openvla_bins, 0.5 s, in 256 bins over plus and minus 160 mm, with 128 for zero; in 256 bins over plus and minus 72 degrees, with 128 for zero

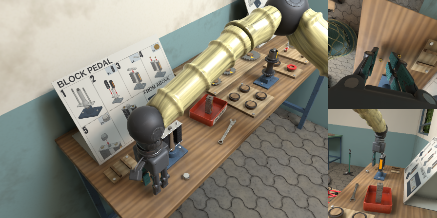R -25 208 714, 6 75 66, -70 -44 56, 32. Camera 667, -6 -75 -66

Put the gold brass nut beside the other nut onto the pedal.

129 140 138 128 128 129 41
